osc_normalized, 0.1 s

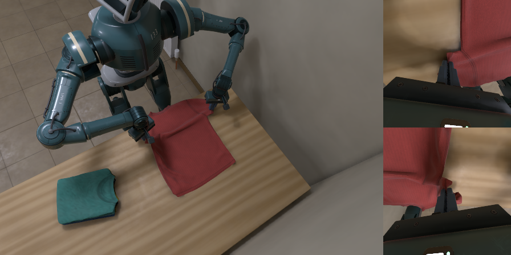R 336 -128 902, 1 2 -100, 26 -97 -2, 3. L 335 264 834, -2 -13 -99, -40 -91 12, 3. Base. Camera 807 -279 2010, -33 30 -90, 54 84 8

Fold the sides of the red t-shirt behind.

[0.005, 0.070, 0.016, -0.054, -0.005, -0.079, 1.00, -0.003, 0.001, -0.012, -0.024, -0.006, 0.002, 0.98, 0.000, 0.000, 0.000]
